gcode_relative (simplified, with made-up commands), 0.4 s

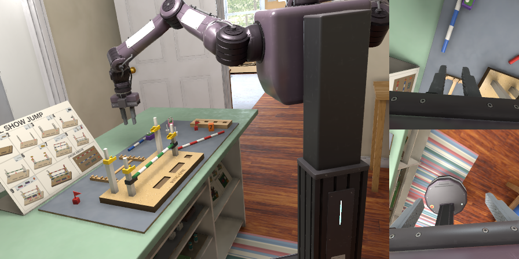R 420 -136 1099, 0 0 -100, 0 -100 0, 110. L 431 596 969, 4 -2 -100, -31 -95 0, 27. Base. Camera -910 471 1379, 93 -10 -34, -15 -98 -11

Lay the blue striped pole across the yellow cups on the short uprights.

T2 G91 G1 X66.1 Y-7.7 Z-50.5 A1.1 B2.5 C-13.4 S27.2
